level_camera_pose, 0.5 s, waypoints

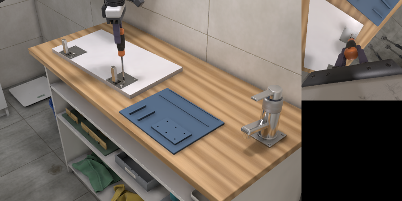R -132 572 1211, 0 100 0, -9 0 -100, 31. Camera 778, -2 57 82, 100 4 0
R467643553500600500491500400031

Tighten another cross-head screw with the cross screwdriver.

R467644553500600500469500405022
